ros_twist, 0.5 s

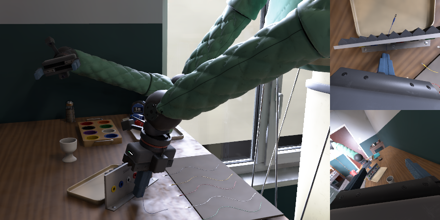R 859 -304 244, 38 92 -7, 89 -38 -23, 110. L 783 169 24, 21 -19 -96, -96 -21 -17, 0. Camera 1098 892 431, -45 -85 -26, -88 47 1

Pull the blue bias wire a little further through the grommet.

right_twist: {linear: {x: 0.000, y: 0.000, z: 0.000}, angular: {x: 0.00, y: 0.00, z: 0.00}}
right_gripper: {position: 0.110}
left_twist: {linear: {x: 0.009, y: -0.027, z: -0.003}, angular: {x: 0.01, y: 0.00, z: 0.29}}
left_gripper: {position: 0.000}
